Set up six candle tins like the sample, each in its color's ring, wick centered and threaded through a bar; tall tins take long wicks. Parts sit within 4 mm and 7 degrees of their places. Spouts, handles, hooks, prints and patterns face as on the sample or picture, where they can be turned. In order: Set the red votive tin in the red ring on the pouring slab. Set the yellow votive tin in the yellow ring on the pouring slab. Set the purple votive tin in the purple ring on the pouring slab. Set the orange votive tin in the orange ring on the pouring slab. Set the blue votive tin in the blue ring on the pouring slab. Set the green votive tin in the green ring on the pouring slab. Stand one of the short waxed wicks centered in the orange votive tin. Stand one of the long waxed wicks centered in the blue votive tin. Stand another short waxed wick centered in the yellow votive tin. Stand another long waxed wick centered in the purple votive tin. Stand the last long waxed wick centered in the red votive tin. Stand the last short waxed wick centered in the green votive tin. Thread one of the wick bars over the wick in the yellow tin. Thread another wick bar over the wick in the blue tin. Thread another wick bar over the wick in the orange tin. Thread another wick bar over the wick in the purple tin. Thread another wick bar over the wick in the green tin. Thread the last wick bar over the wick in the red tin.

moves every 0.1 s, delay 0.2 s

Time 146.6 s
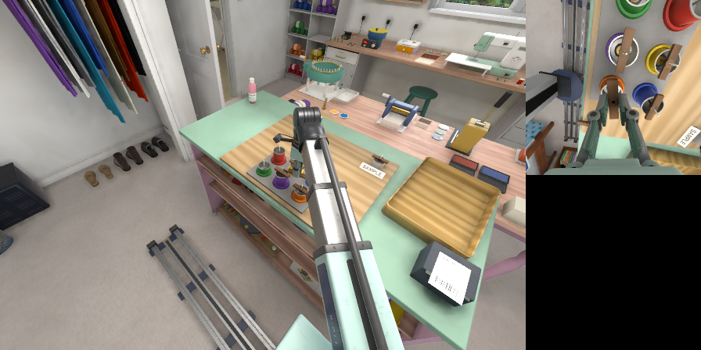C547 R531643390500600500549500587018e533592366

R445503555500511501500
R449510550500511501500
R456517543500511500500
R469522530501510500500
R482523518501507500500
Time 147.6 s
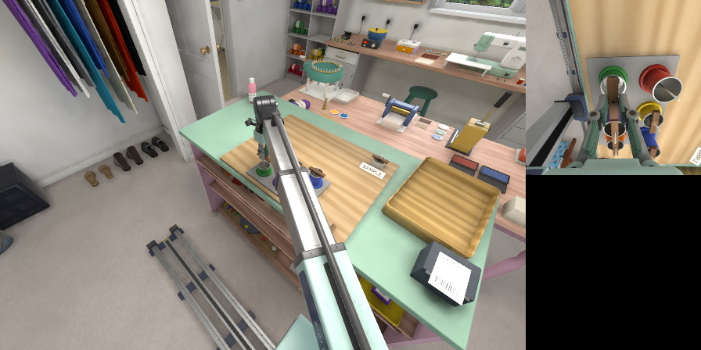C547 R502650419500600500569500573018e507597395

hold
R500502500
R500505500500501500500
R500508500
R500510500
R500512500
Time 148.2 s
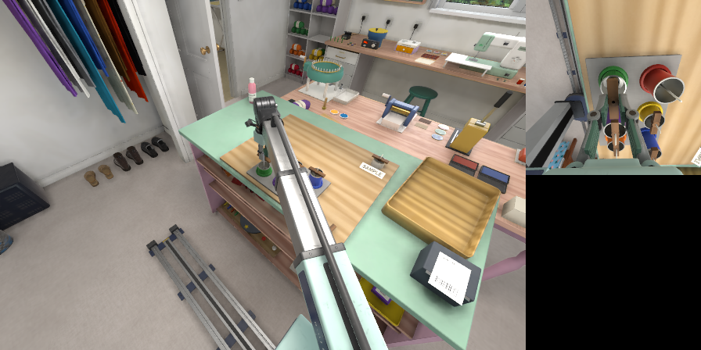C547 R502652419500600500569500572018e507598395

R500513500
R500515500
R500516500
R500516500
R500515500
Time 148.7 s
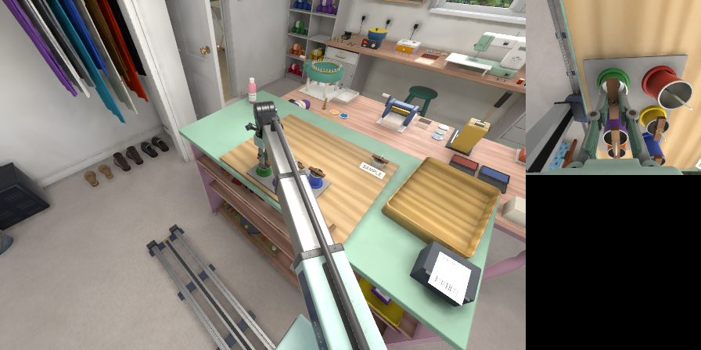C547 R502656419500600500569500572018e507602395

R500512500
R500509500
R500506500
R500504500500500500518
hold
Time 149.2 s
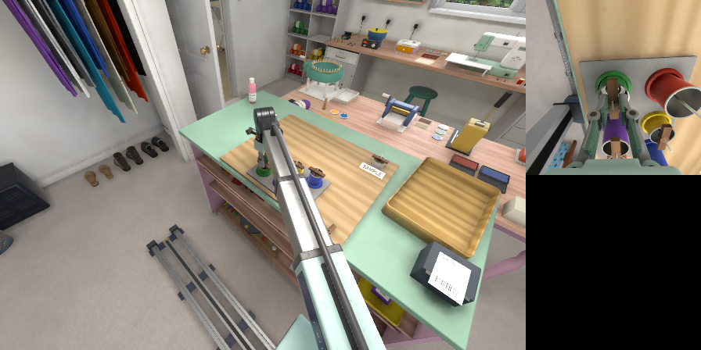C547 R502662419500600500569500572018e507607395

hold
hold
hold
hold
hold
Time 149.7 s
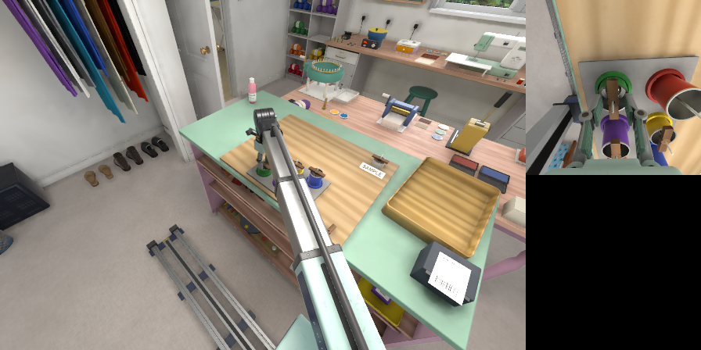C547 R502662419500600500569500572036e507608395

hold
R500491500500496500500
R501480499500491500500
R504465494500485500500
R510455487500480500500
R519454475500477500500
R528460464500475500500
R536473454500475500500
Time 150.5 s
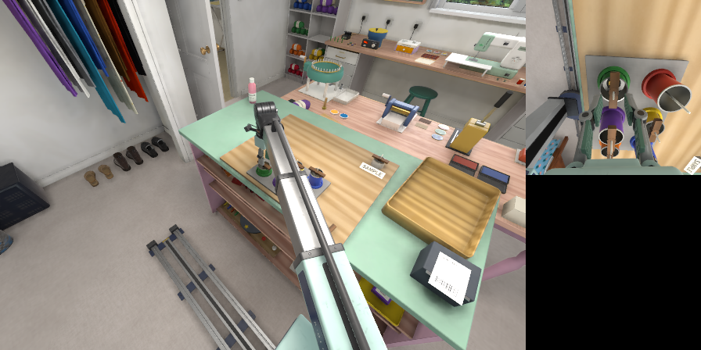C547 R503654417500600500560500580036e508600393

R540485448500474500500
R542496445500475500500
R543502444500475500500
R543508443499475500500
R543512444499474500500
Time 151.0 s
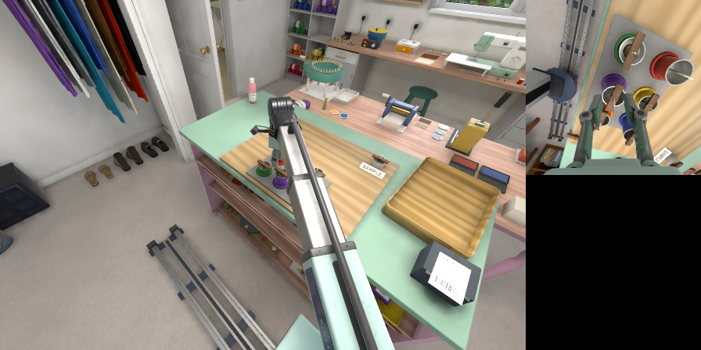C547 R516643401500600500530500596036e520592377

R543515444499474500500
R543516445500474500500
R542517445500475500500
R542518445500475500500
R542520445500475499500
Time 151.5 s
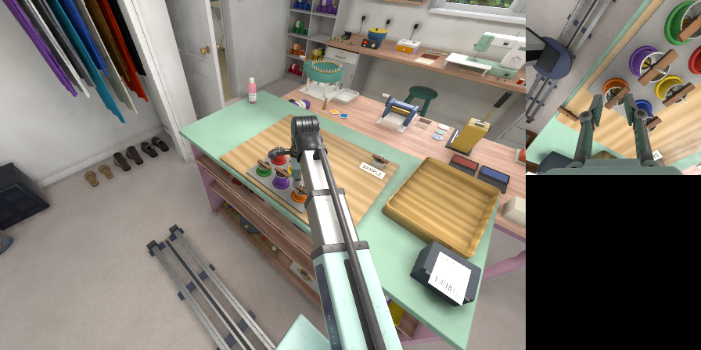C547 R533647379500600500495500600036e535596355

R542521445500474499500
R542522446500474499500
R540523448500474500500
R536525452500475500500
R531527459499476500500
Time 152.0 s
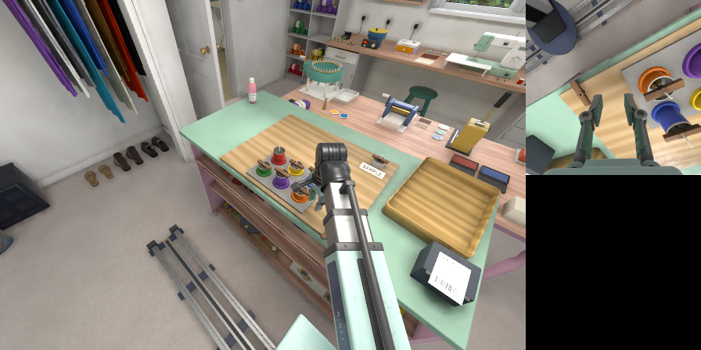C547 R549655358500600500462500593036e549603333

R522526471499480499500
R513523484500486499500
R506516493
hold
hold
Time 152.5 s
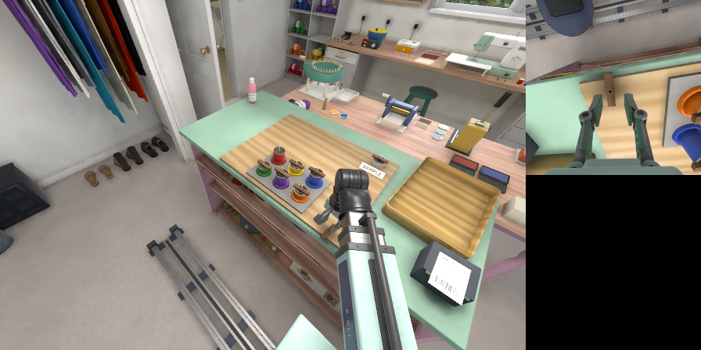C547 R561665343500600500437500577036e558612318

hold
hold
R500504499
R500509499
R500513499
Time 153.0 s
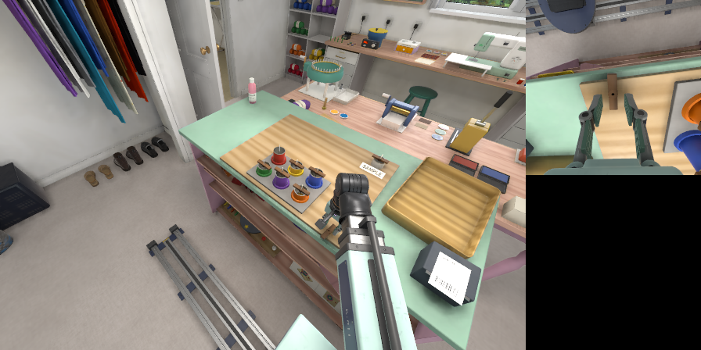C547 R561667342500600500434500575036e558613318

R500515500
R500513500
R500511501
hold
hold
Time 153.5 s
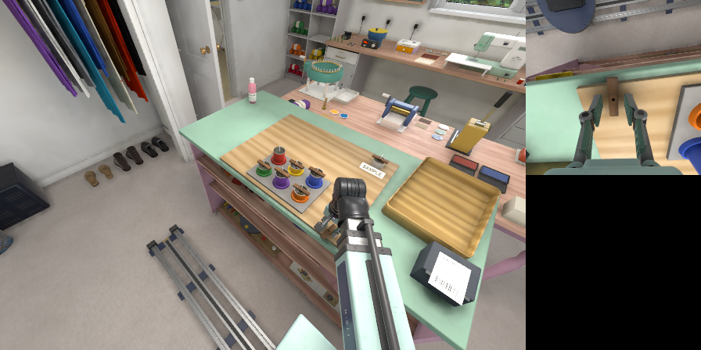C547 R561672342500600500434500576036e558617317

R500501500
R500500500500499500475
hold
hold
hold
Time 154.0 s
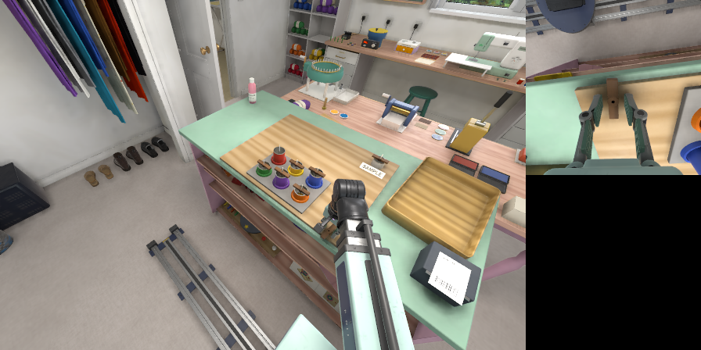C547 R561673342500600500434500575031e558618317

hold
hold
R499491501500504500492
R498481503500509500500
R494468513500515500500
R489460525500520500500
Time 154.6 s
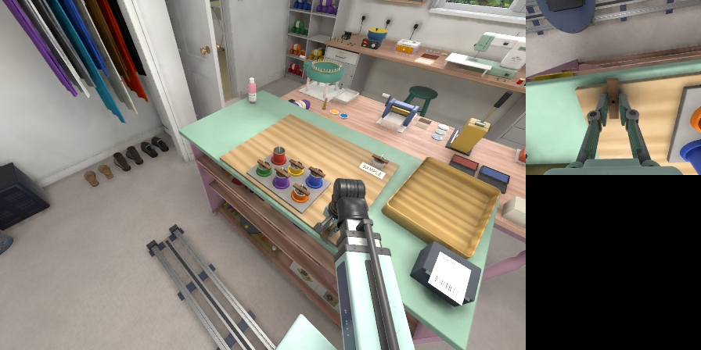C547 R561672343500600500435500576018e558618318

R483458539500523500500
R479461549500525500500
R476467556500525500500
R474471560500526501500
R473476563500526501500
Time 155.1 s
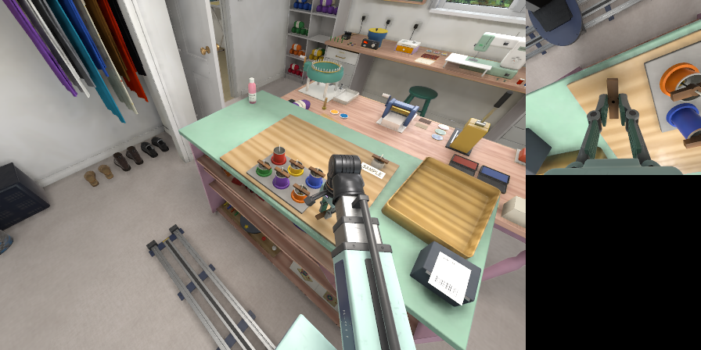C547 R556658355501600500459500591018e555606328

R472479564500525501500
R472482565500525500500
R472483565500525500500
R472485565500525500500
R472486565501526500500
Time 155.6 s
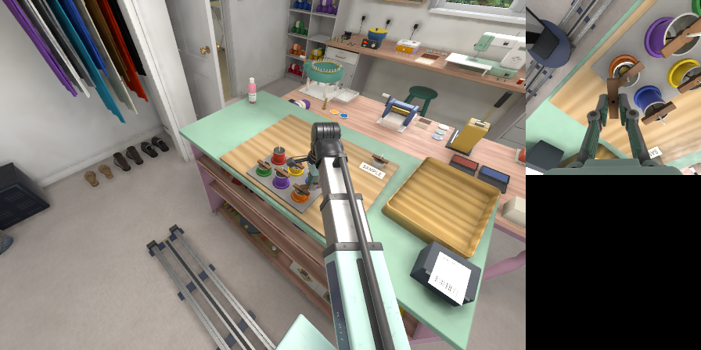C547 R545649379500600500492500600018e546598352

R471487566501526500500
R471488566501526500500
R471489566500525500500
R472490566500525500500
R472492566500525500500
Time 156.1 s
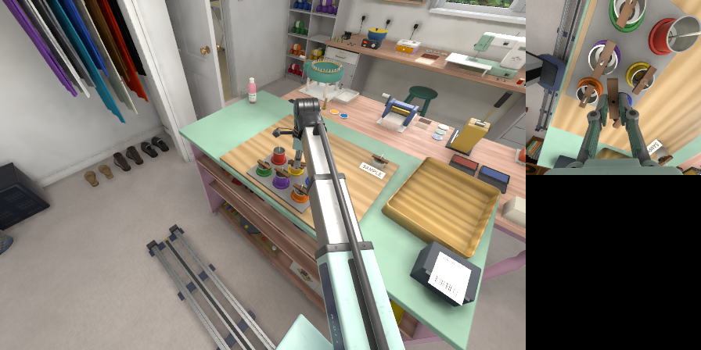C547 R535644402501600500523500597018e537592378

R471493566501525500500
R473498561501525500500
R477503554501525500500
R483510539500520501500
R490514523500514501500
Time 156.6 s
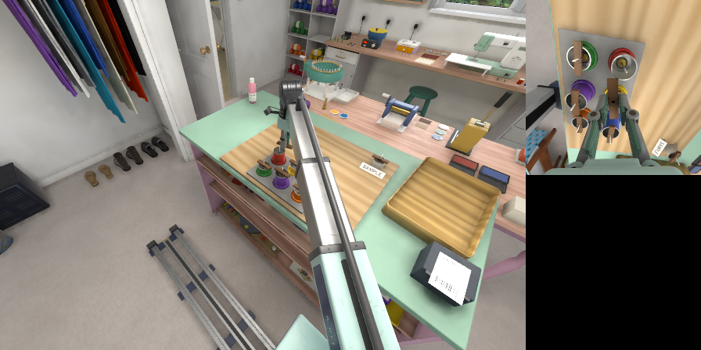C547 R523641430501600500557500582018e527589403

R495512511
hold
hold
R500501500
hold
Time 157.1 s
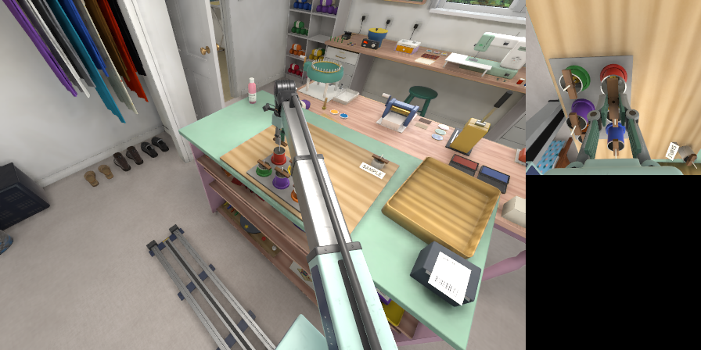C547 R520645437500600500569500573018e523592413

hold
R500502500
R500505500
R500508500
R500510500
R500511500
R500513500
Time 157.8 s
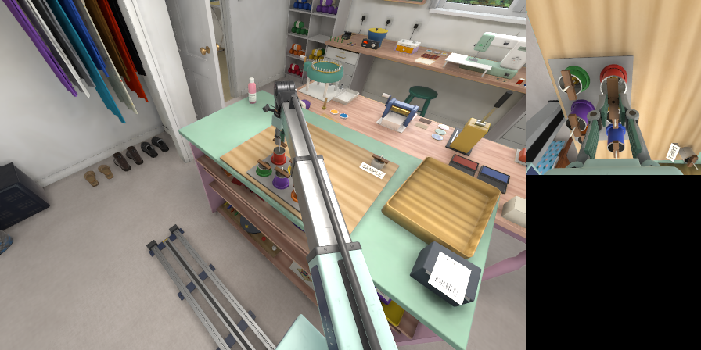C547 R520646437500600500569500573018e523593413

R500515500
R500516500
R500516500
R500515500
R500512500
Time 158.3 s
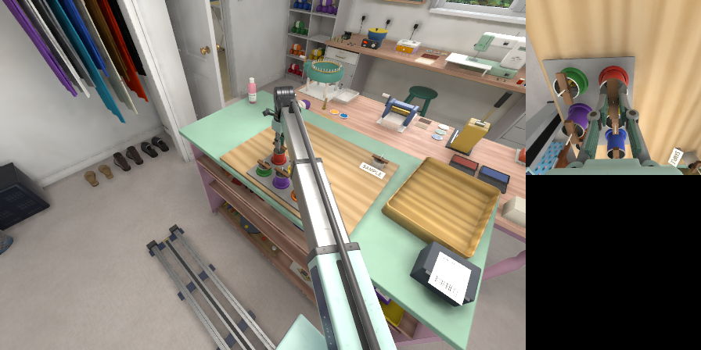C547 R520651438500600500569500573018e523598413

R500509500
R500506500
R500504500500500500518
hold
hold
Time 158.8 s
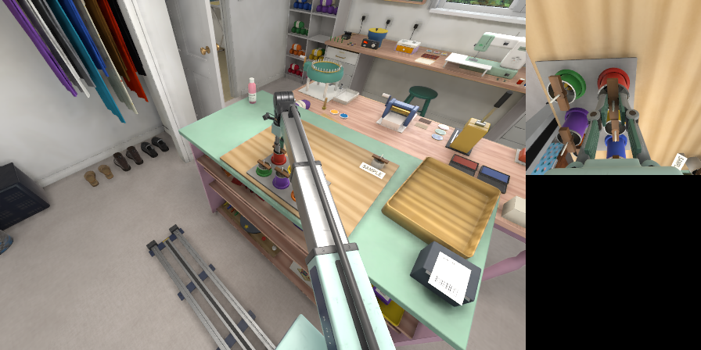C547 R520655437500600500569500573018e523602413

hold
hold
hold
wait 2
R500492500
R500484500
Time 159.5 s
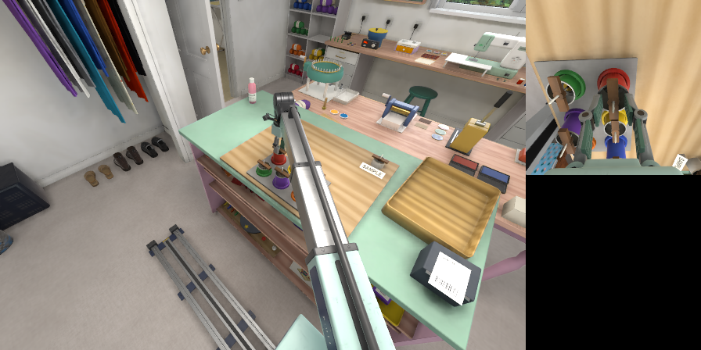C547 R520656437500600500569500573036e523602413

R500470500
R500459500
R500453500
R500454500500500500540
R500463500500500500540
